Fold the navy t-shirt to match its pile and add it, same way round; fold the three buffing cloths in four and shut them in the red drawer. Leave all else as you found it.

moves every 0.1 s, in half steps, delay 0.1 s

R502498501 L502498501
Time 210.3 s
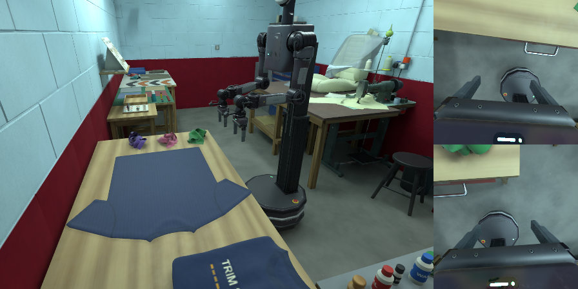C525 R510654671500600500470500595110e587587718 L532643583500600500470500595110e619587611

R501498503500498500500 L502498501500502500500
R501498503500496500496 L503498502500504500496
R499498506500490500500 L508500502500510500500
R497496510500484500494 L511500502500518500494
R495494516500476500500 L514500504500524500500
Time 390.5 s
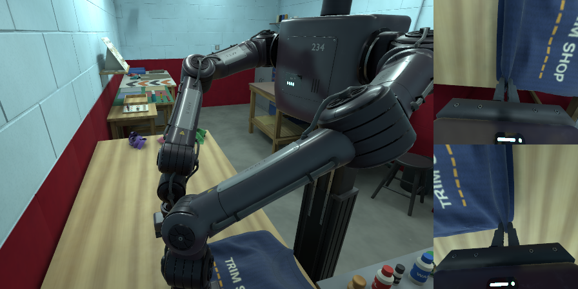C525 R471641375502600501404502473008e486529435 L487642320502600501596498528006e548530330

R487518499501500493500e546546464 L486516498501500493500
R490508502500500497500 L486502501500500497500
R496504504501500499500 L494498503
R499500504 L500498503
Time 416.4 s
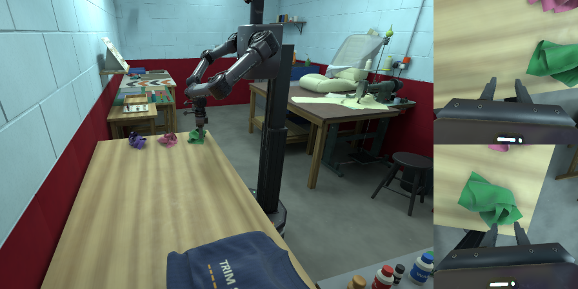C525 R468645647501600500451500587036e485541711 L475645592501600500496500600041e503557527

R493510521500518500500 L505510552500466500500
R495508517500516500500 L501508544500470500500
R496506514502514501500 L501506535502478501500
R498504510502510501500 L502504522501486503500
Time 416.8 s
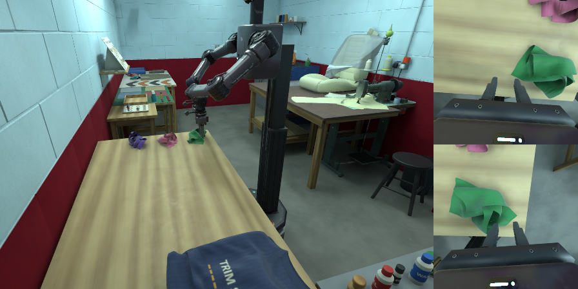C525 R466647652500600500464500593032e487541713 L475647604501600499471501596037e502561538

R500502504500506500500 L502502512499492502500
L503500503500496500500
hold
hold
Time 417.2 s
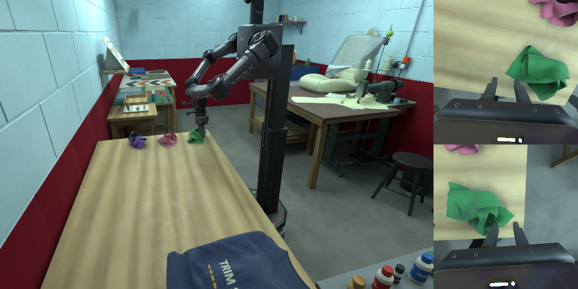C525 R466648654500600500469500595032e488541714 L475648608500600500464500593037e502562541

hold
hold
R502498494 L504500495
hold
hold
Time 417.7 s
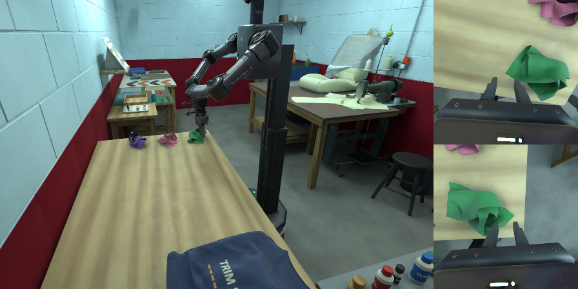C525 R466648653500600500469500595032e488541714 L475648607500600500464500593037e502562541

R503498499
hold
hold
Re506510500
Re517524505
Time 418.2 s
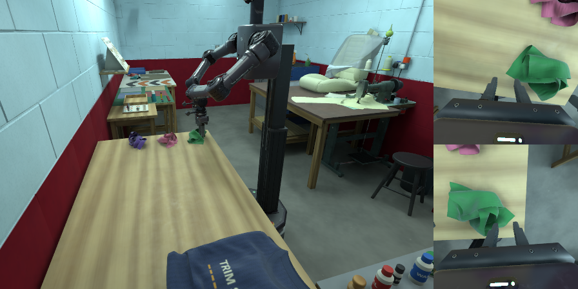C525 R466648653500600500469500595032e488541713 L475648607500600500464500593037e502562541

R503498499e526536504
Re529538503
Re528536501
Re529536499
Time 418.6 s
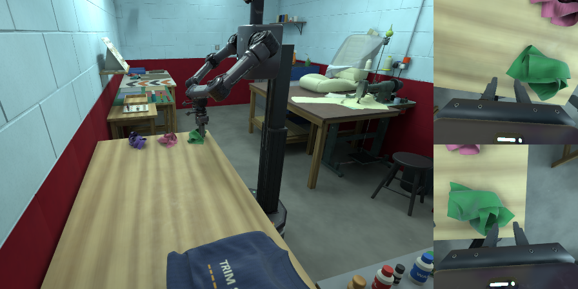C525 R466648653501600500469500595032e493547715 L475648607500600500464500593037e502562541

Re529536497
Re530538495
Re532538491
Re532538490
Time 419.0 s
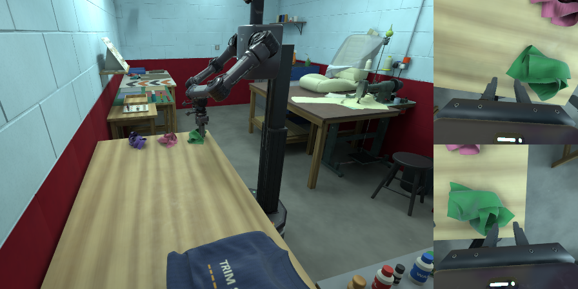C525 R466648653500600500469500595032e500555715 L475648607500600500464500593037e502562541

Re533538488
Re533540483
Re534540480
Re536540476
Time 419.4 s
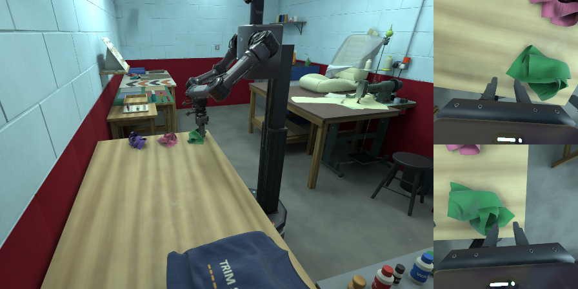C525 R466648653501600500469500595032e508564712 L475648607500600500464500593037e502562541

Re536540471
Re525530476
hold
hold
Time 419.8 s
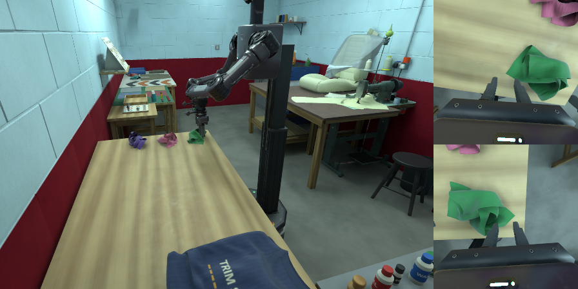C525 R466648653501600500469500595032e515571707 L475648607500600500464500593037e502562541

hold
Le506506502
R503498499 Le517522505
Le529532508
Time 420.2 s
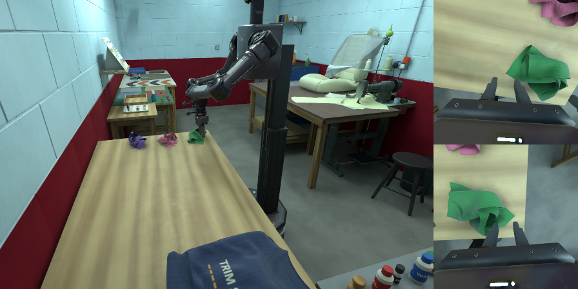C525 R466648653500600500469500595032e515572707 L475648607500600500464500593037e503563541

Le532534511
Le533532514
Le532530516
hold
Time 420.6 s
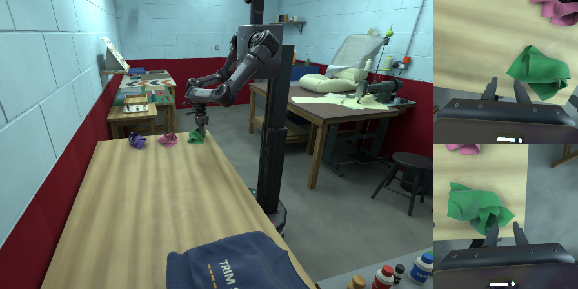C525 R466648653500600500469500595032e515572707 L475648607500600500464500593037e510570543

hold
hold
R502498496
R498498490498498504500
R490496478495496507500e506512490
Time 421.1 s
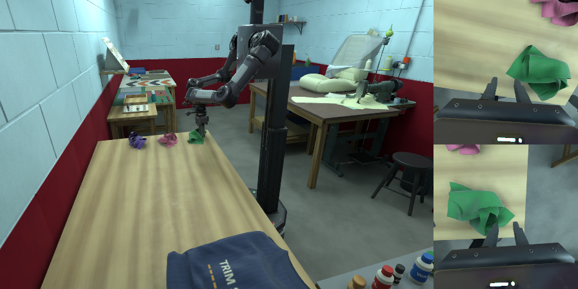C525 R466648653500600500469500595032e515572707 L475648607500600500464500593037e512572544

R480494464494494510500e513520479
R471490449491492516500e518524473
R462486445490490520500e523526466
R459482446492492520500e529530460
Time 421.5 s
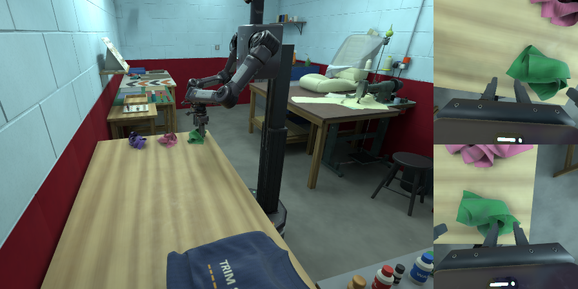C525 R461647646493600495464502593032e518575703 L475648607500600500464500593037e512572544

R456478454493494521500e536532454
R459478468497496518500e542532450
R468482484500500515500e547530448
R475486503504504510500e552526448
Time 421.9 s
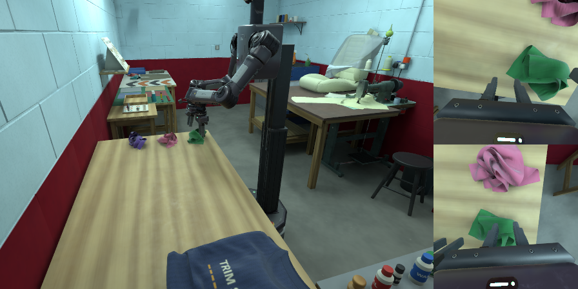C525 R451643636479597489459502591032e526582693 L475648607500600500464500593037e512572544

R489492521507506503500e553520444
R507500535510506496500e553516446
R523508544511508489500e551512450
R536514549509508484500e548506453
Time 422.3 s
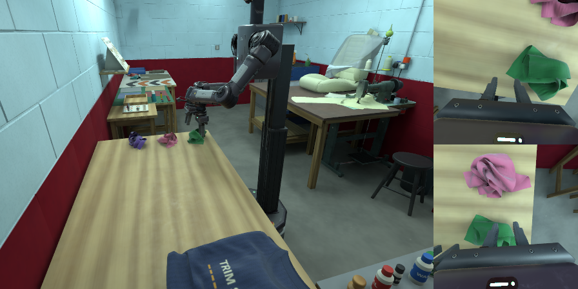C525 R449642640477597495463496593032e539587681 L475648607500600500464500593037e512572544

R547518548506506481500e542502457
R552518541504506480500e538500461
R551516534501504481500e530498469
R546514525500502485500e521498476
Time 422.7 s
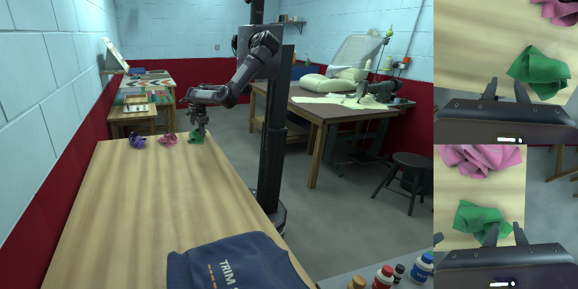C525 R458646650491600500468497595032e549588671 L475648607500600500464500593037e512572544

R532508517500502489500e512498486
R518504510
R508500501501500498500
hold
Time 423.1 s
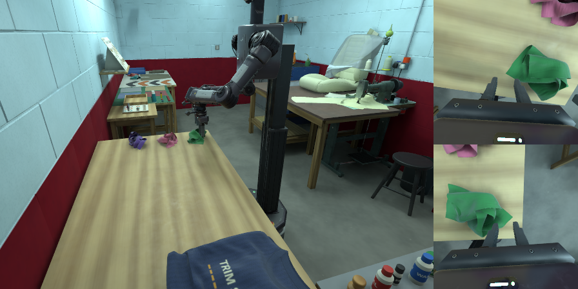C525 R465648655499600499469500595032e554587667 L475648607500600500464500593037e512572544

hold
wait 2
L502498501
L498498510503500503500e507506505
L492500525506500507500e512512507
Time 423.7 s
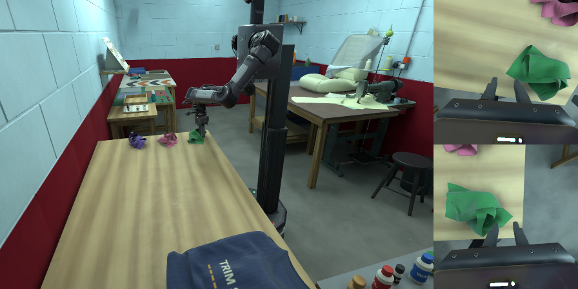C525 R465648655500600500469500595032e554587667 L475648607500600500464500593037e512572544

L488500538509502510500e516514509
L482496549512502514500e521516511
L475492555513500516500e527520513
L471490553512498518500e532522516
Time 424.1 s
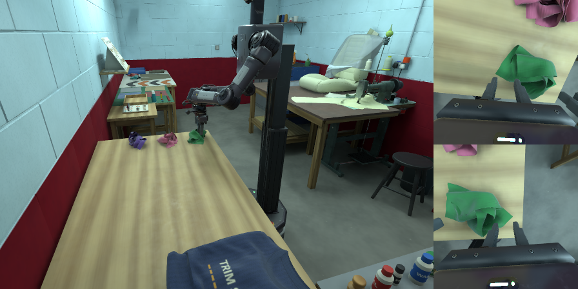C525 R465648655500600500469500595032e554587667 L472648615493600506465492593037e516575546

L468486545509496519500e536524517
L468484535506492518500e542524519
L473486519501488513500e545524521
L480488502499486508500e547522522
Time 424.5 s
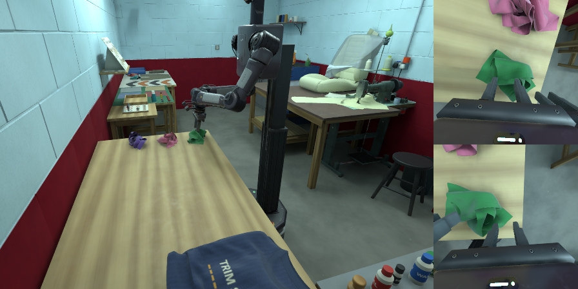C525 R465648655500600500469500595032e554587667 L464646625480597512464481591037e524580551

L488492486495484502500e548520520
L501498472493484497500e547518522
L514504467493484491500e547516522
L524508462493484486500e544512520
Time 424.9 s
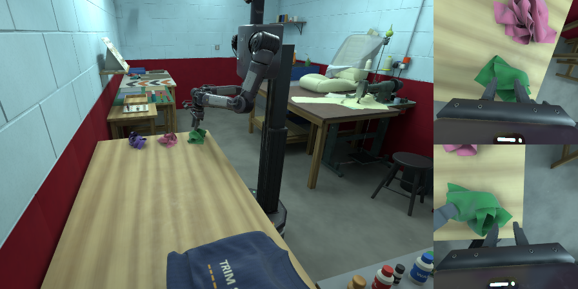C525 R465648655500600500469500595032e553587667 L461644623478597507454484587037e535585556

L531510461494486482500e540508519
L536510465495488481500e534506518
L537510472497490481500e528504516
L533508479499492487500e521502511
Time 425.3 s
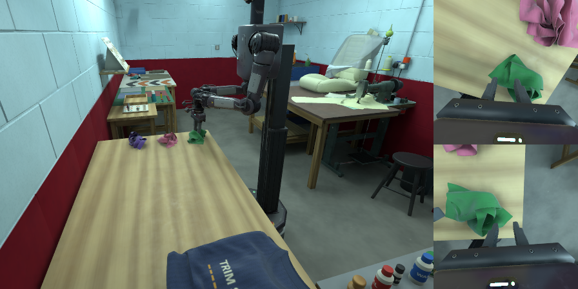C525 R465648655500600500469500595032e553587667 L468647616491600501443494582037e544587560

L526506485500496489500
L516502492499498493500
hold
hold
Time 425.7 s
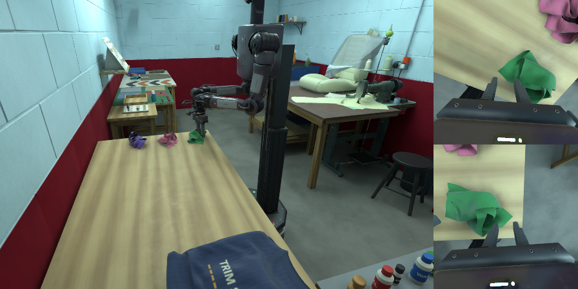C525 R465648655500600500469500595032e553587667 L473648612500600500440500580037e548587562

hold
L503500497
R503500499
R503506499 L503506499
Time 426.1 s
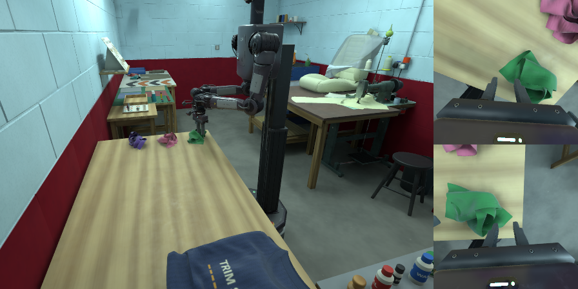C525 R465648655500600500469500595032e553587667 L473648612500600500440501580037e548587562

R503514499 L500514500
R502524496 L497524501
R502532496 L497532503502500501500
R503536497 L499538502
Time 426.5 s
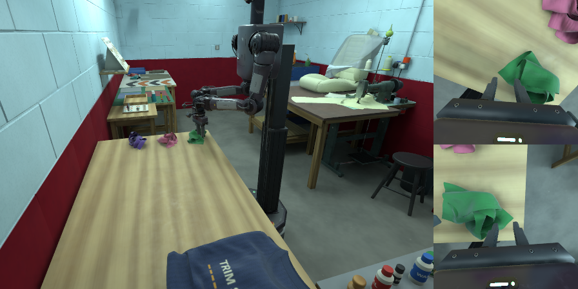C525 R465652654500600500469500595032e553587668 L473652612500600500440500580037e547587562

R503538497 L499538502
R503538497 L497538501
R503536497 L497536501
R503528497502500501500 L500528500
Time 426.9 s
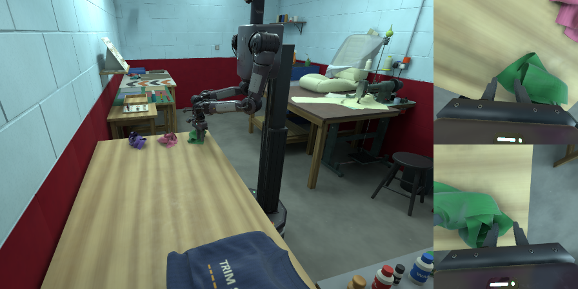C525 R465661654500600500469500595032e551587672 L472661613500600500440500580037e546587564

R502516496 L500518500
R502506496
R503500499500500500497
hold
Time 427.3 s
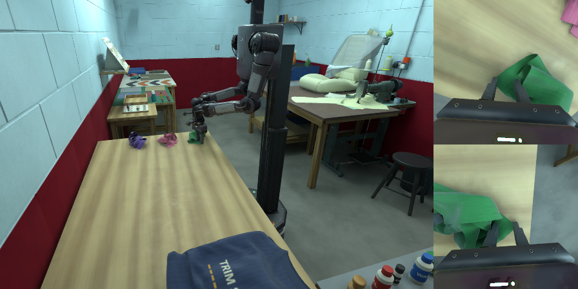C525 R465665654500600501469499595032e550587674 L471665613500600500440500580037e544586565

hold
R503498499500500500508
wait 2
R501500498 L503500499
R501502498 L503502499
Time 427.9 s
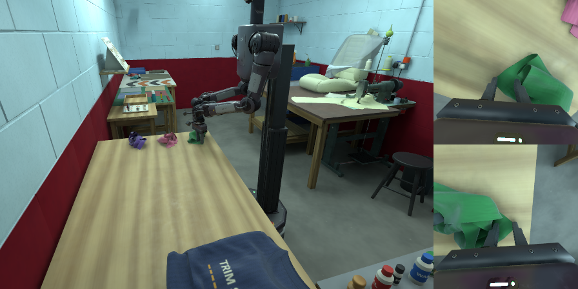C525 R465665654500600500469500595029e550587673 L471665613500600500440500580037e544587565

R502502501 L503504499
R502502501 L501504498500500500497
L503502499500500500509
R501500498
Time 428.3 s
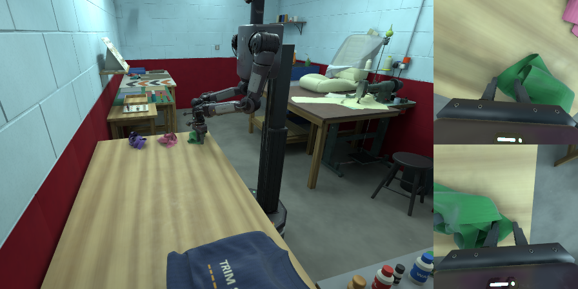C525 R465665654500600500469500595030e550587674 L471665613500600500440500580037e544586565

R501502498
hold
R503502499 L501504498
hold
R503502499500500500490 L503502499502500501490
R503502499500500500490
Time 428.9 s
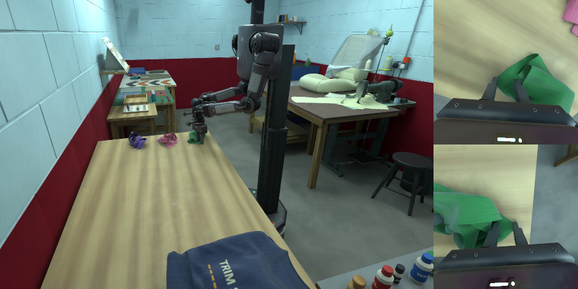C525 R465665654500600500469500595030e549587674 L471665613500600500440500580036e544586565

R503502499500500500490
hold
L501504498499500502497
hold
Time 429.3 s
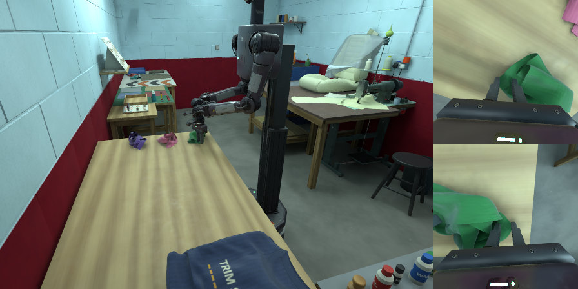C525 R465665654500600500469500595020e549587674 L472665613500600501440500580026e544586565

R503504499 L503502499
hold
R503502499500500500492 L501502498500500500490
hold
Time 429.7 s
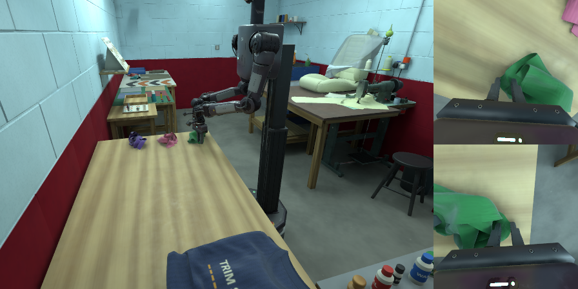C525 R465665654500600500469500595020e549587674 L472665613499600500440500580023e544586565

L501504498
hold
hold
L503502499
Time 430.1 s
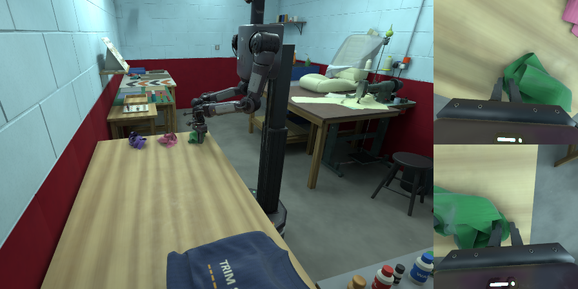C525 R465665654500600500469500595012e549587674 L471665613500600500440500580013e544586565

hold
R503504499
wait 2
R503502499 L501502498
R503502499500500500494 L501500498502500501494
R503502499500500500494 L501500498502500501494
R503500499500500500494 L503500499500500500494
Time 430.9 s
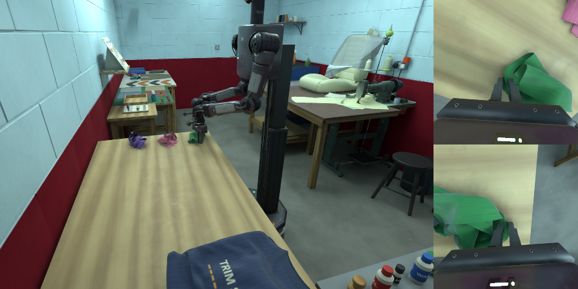C525 R465665654500600500469500595012e549587674 L471665613500600500440500580013e544587565

L503500499
R503502499500500500495
L501500498500500500495
hold
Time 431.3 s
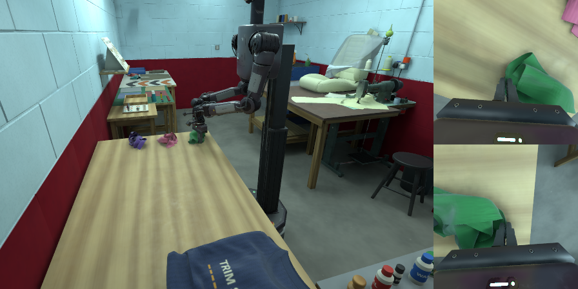C525 R465665654500600500469500595002e550587674 L471665613500600500440500580004e544587565

hold
L503500499
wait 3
R503494499500502500500 L502492496
R501486498500504500500 L502484494499498502500
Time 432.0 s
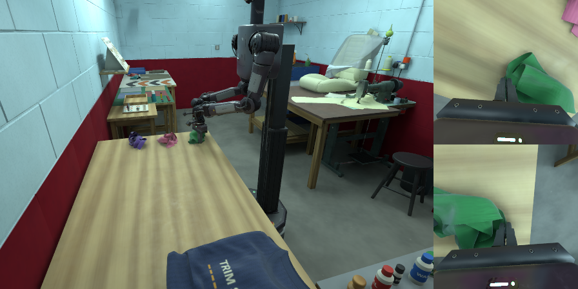C525 R465665654500600500469500595002e550587674 L472665613500600500440500580002e544587565

R496470494499506502500 L504468491500496504500
R494454489498510506500 L506454485500496504500
R494440484497512507500 L507438479498494506500
R491432479498514506500 L507430473497494507500
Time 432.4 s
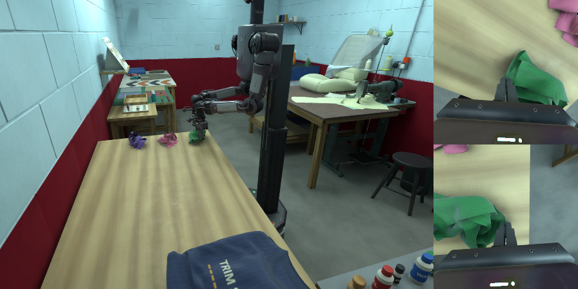C525 R464658652497600499475500597002e551587672 L472657611497600500438498578002e547587562

R489428474497516507500 L509428467497494507500
R488430471496518509500 L509432463497492507500
R489436465495518511500 L505436457497492512500
R490438457493518512500 L504440450496492514500
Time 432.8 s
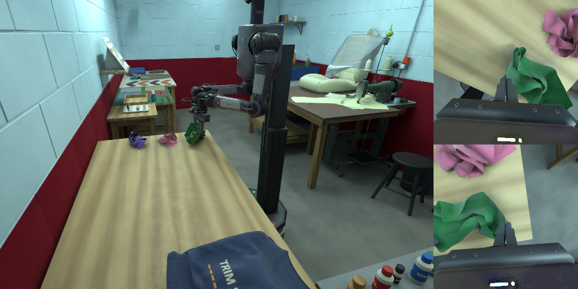C525 R461643647491600497487502599002e554587668 L473642604490600497434496575002e551588553

R493440449493516512500 L501442440496492514500
R495444444493516512500 L499446435498492514500
R495446439492518514500 L494448430498492514500
R494446437490518513500 L491448429496492516500
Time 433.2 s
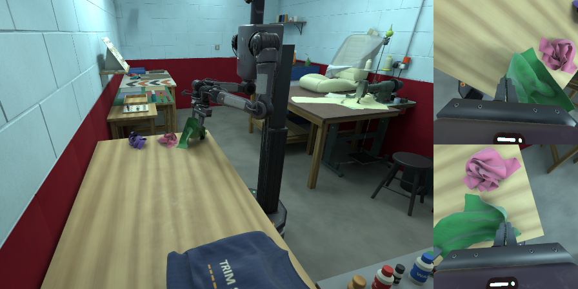C525 R459630635481598494500506600002e554587671 L473629590480598495430489571002e556587541

R491446438490516513500 L490450431496492516500
R489444439490516513500 L487448432496492514500
R486444444489516515500 L486446434498492516500
R483444447489514517500 L484446439496492520500
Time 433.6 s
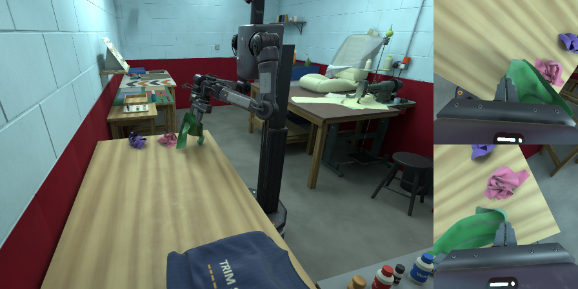C525 R457618621470595490511514598002e546587677 L470618575469595491428483567002e560585531

R478444448486514518500 L479444441495492522500
R474442448485514520500 L474442442497492523500
R471442451485514520500 L472442443497494523500
R468442452483512519500 L469442444496494524500
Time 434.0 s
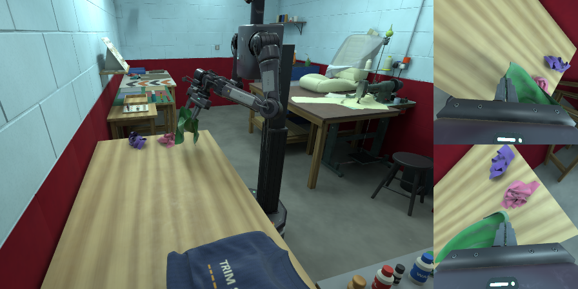C525 R451605610455588485519525595002e533586683 L465605562455588487428473564002e563581523

R465444453483512519500 L468444446496494524500
R466446456486512518500 L468446448497494523500
R470454464489510517500 L470452457497494518500
R475462470490508513500 L476460468498494516500
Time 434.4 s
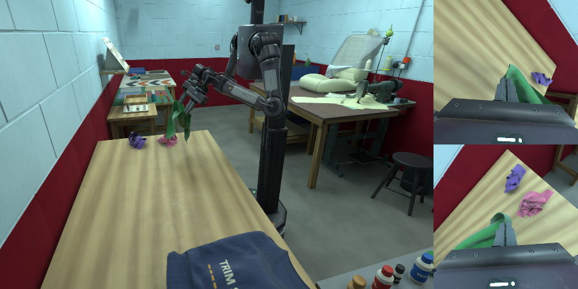C525 R443593600442579481524539589002e517582685 L458593550441579483431462561002e565579519

R484474482492506508500 L483472478497496512500
R491484490496504505500 L492484488
R498490495497502503500 L498492495498500504500
R502496501
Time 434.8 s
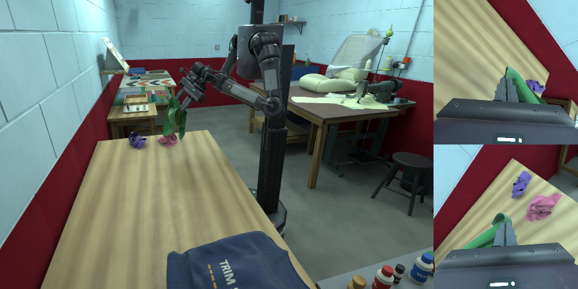C525 R439589596437575480525544586002e508579685 L454588545437575480432458560002e564578518

hold
hold
hold
hold
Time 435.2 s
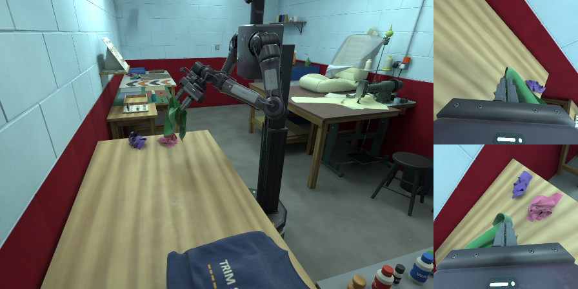C525 R440589596437575480525544586002e508579685 L454588545436574480432458561002e565578517

L502498505
R502500505 L501498507
hold
hold
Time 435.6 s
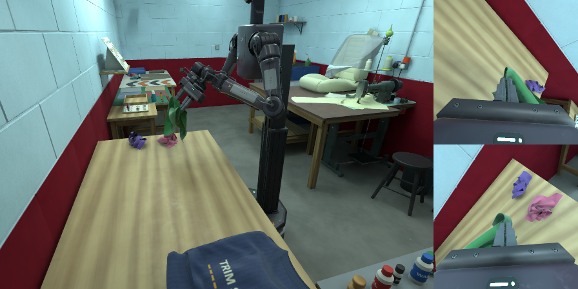C525 R439589596437575480525544586002e508579685 L454588546436574480432458561002e564578516

R502498501
hold
hold
hold
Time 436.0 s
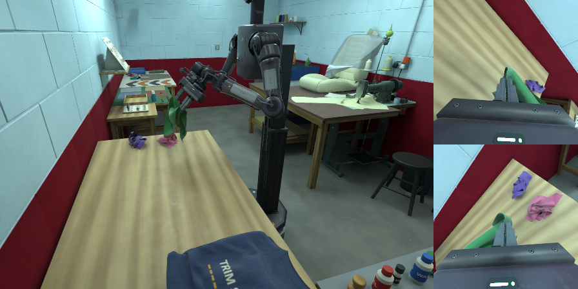C525 R439589596437575480525544586002e508579685 L454588546436574480432458561002e564578517

hold
hold
hold
hold
R504500502502498501500 L503500497
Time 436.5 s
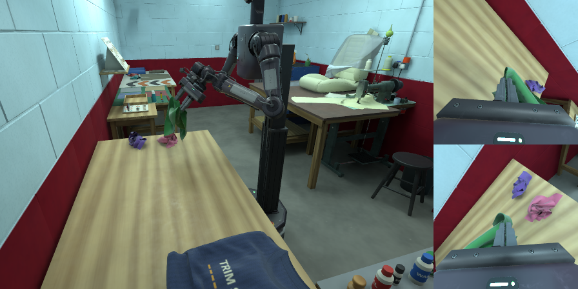C525 R439589596437575480525544586002e508579685 L454588546436574480432458561002e564578517

R504502502 L506504490499502497500
R501506503503496499500 L508508480497504497500
R500510504505494498500 L511510472497506497500
R502512505507492499500 L514512467495508496500
